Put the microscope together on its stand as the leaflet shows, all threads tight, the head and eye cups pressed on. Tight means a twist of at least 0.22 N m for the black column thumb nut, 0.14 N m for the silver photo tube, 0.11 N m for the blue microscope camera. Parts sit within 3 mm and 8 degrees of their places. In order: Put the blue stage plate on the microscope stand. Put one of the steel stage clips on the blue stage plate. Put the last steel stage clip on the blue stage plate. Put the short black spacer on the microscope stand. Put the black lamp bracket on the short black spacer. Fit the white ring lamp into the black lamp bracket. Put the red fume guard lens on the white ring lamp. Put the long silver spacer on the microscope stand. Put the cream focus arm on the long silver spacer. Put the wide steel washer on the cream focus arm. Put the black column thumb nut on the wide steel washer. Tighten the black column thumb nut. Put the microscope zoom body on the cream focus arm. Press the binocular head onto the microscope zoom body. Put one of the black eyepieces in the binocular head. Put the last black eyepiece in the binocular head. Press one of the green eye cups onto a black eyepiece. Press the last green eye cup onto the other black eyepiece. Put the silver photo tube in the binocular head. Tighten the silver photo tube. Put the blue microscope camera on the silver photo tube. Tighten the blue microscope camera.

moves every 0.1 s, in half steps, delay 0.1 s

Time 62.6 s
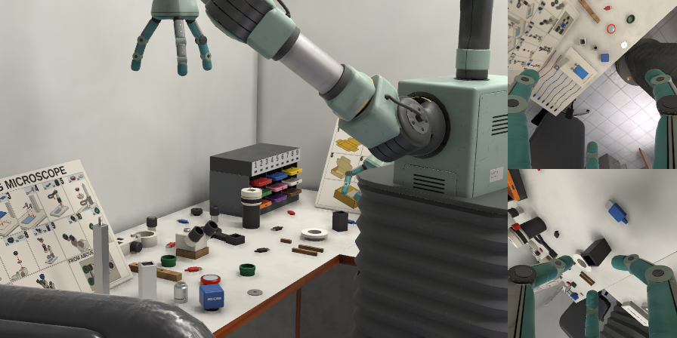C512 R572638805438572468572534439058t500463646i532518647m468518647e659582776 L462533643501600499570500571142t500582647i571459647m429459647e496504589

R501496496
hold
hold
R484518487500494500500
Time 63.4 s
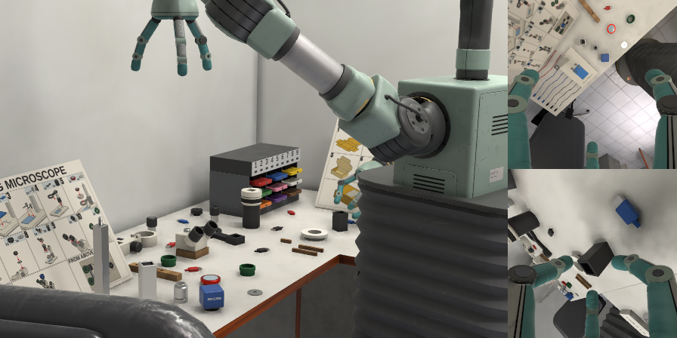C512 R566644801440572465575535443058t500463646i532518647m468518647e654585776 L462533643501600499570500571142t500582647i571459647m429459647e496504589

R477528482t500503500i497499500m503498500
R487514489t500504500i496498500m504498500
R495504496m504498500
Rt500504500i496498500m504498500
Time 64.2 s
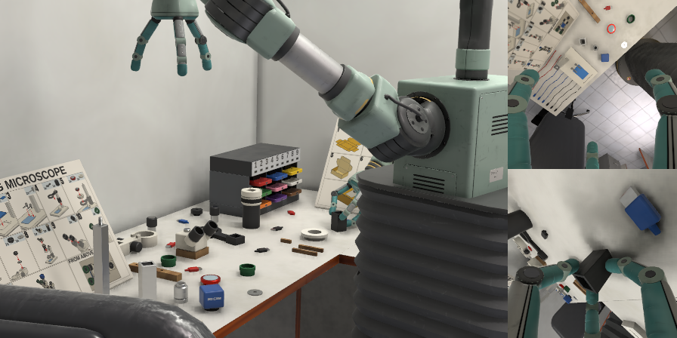C512 R562649798440572464575535444039t500472646i524514646m477513647e649589775 L462533643501600499570500571142t500582647i571459647m429459647e496504589

Rt500499500i499500500m501500500
Rt500503499i496498498m505497498
Rt500506498i492495497m509495496
Rt500509497i490494496m511493495
R501496496
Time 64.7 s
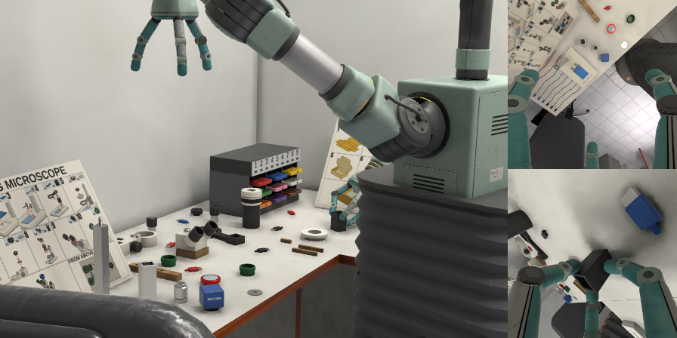C512 R562649798440572464575535444035t500473646i522513646m479512646e649589775 L462533643501600499570500571142t500582647i571459647m429459647e496504589

R501492496i493496497
R501488496t500508497
R503480499i496497498m509493496
R503474499m508491496
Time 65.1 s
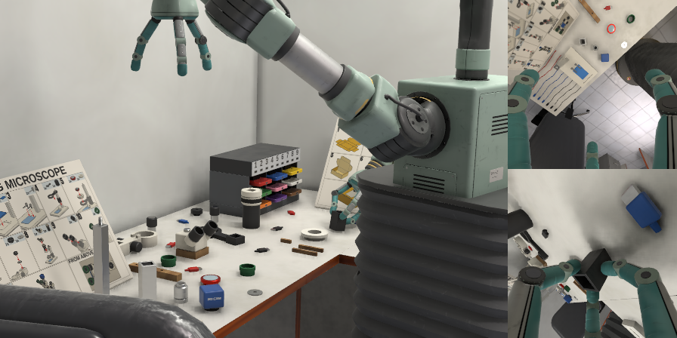C512 R562649798440572464575534444031t500474646i518511645m480513646e650588775 L462533643501600499570500571142t500582647i571459647m429459647e496504589

R502478501
Rt500506498i499499500m506492497
R501494498t500505498i501500500m504492497
hold
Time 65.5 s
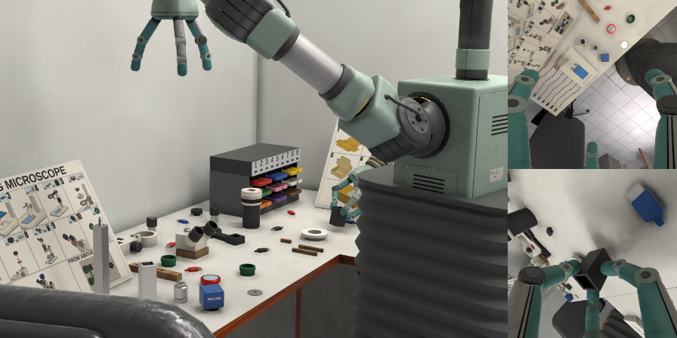C512 R562645798440572464575535444031t500474646i518510645m480513646e650587775 L462533643501600499570500571142t500582647i571459647m429459647e496504589

hold
Ri500501500
hold
R500484496500502500500
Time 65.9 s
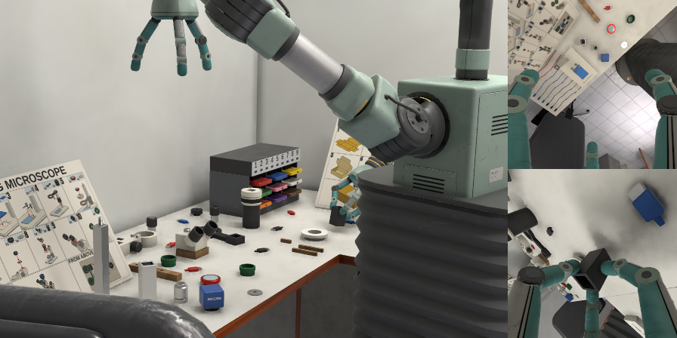C512 R562645798440572464575535444032t500474646i519511645m480512646e650587775 L462533643501600499570500571142t500582647i571459647m429459647e496504589

R495460491503508499500
R486430482505514498500
R475406466506522496500
R466390455506528496500t500506498i501500501m505492497
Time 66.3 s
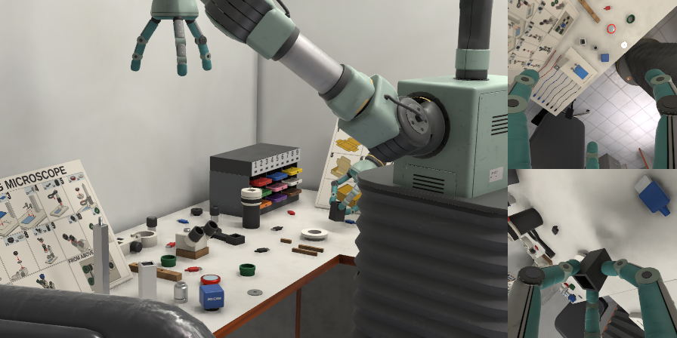C512 R561640797440573468573535441032t500474646i519511645m479512646e653584776 L462533643501600499570500571142t500582647i571459647m429459647e496504589

R459384445508532497500
R454382443507534498500
R448384441507534498500t500504499i499499499m503496498
R448386441506534500500
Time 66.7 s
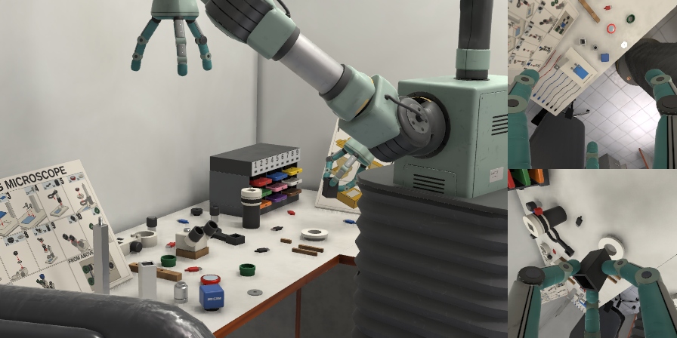C512 R554621789437576483562536431033t500474646i520511646m479512646e658576777 L462533643501600499570500571142t500582647i571459647m429459647e496504589

R448386441506534502500
R454392443505532504500m504495498
R458404449503528503500t500506498i499499500m505494498
R465422458503522503500i498499500m506493497
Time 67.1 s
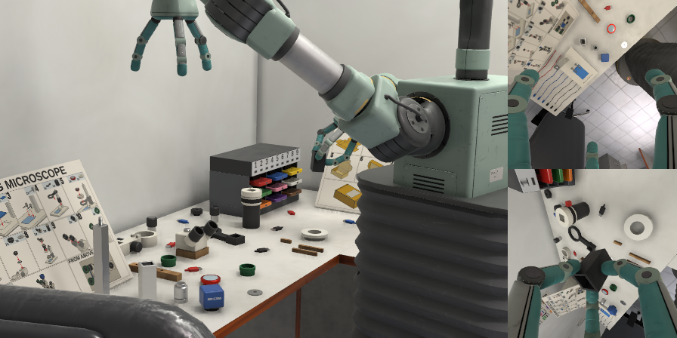C512 R544601779434575499546540421033t500473646i519511645m479512646e653568779 L462533643501600499570500571142t500582647i571459647m429459647e496504589

R472440467503516503500
R483460478501512503500
hold
R500492496
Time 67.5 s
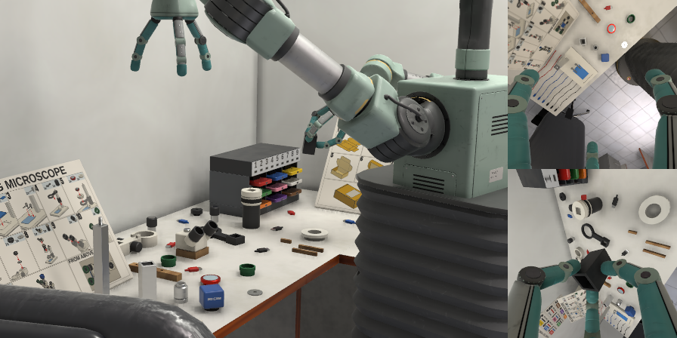C512 R539589773433574509536542417032t500474646i519511645m479512646e645562780 L462533643501600499570500571142t500582647i571459647m429459647e496504589

hold
hold
hold
R503498499502500501500
B501501505
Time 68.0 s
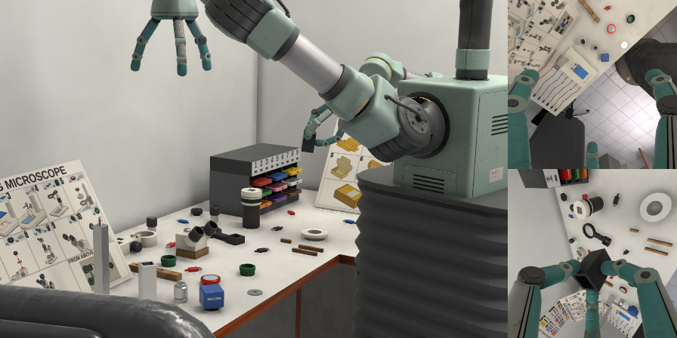C512 R538588773433574509535542416032t500474646i519511645m479512646e645562780 L462533643501600499570500571142t500582647i571459647m429459647e496504589

B502502513
B504503523
B506505533
Ri500500499m505493497 B508507542
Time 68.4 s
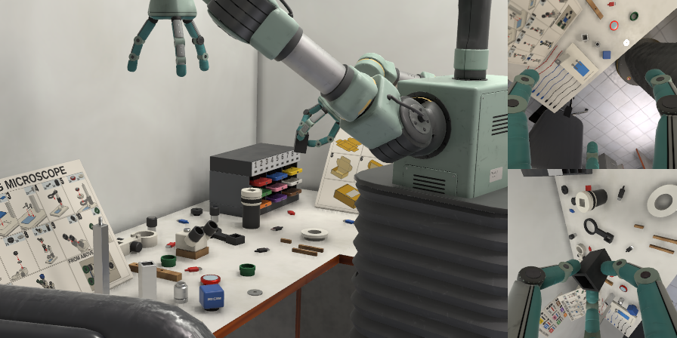C512 R532588770433574507539542418032t500474646i519511645m479512646e639562781 L461533637500600499567501574142t500582647i571459647m429459647e497504585

B509508550
B510509558
B511511566
B512512572
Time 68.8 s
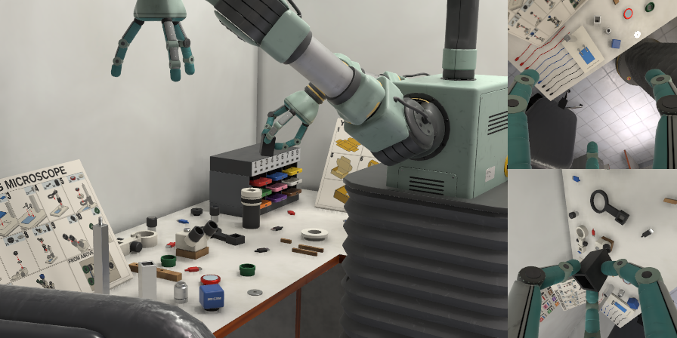C512 R508589756433574496551542425032t500474646i519511644m479512646e615562784 L458533614501600499555500584142t500582647i571459647m429459647e501504570

B513513577
R501496498 B514513580
B514514583
B514514585
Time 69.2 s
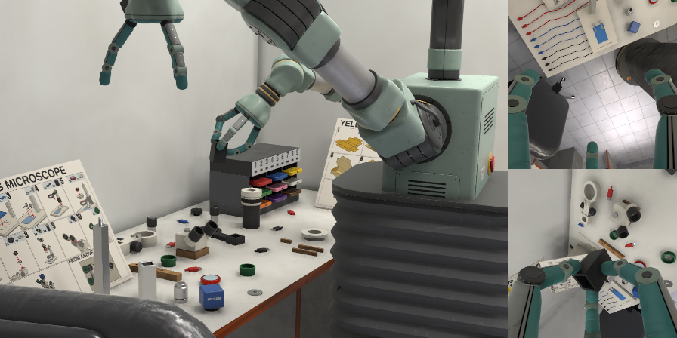C512 R478588730435574482566542438032t500474646i519511644m479512646e577562781 L461533580501600499535500594142t500582647i571459647m429459647e512504547

Ri498499500m505495498 B515514586
Rt500504499i500500501m503496499 B515514585
B514514583
Rt500505498i499500500m504494498 B513513579
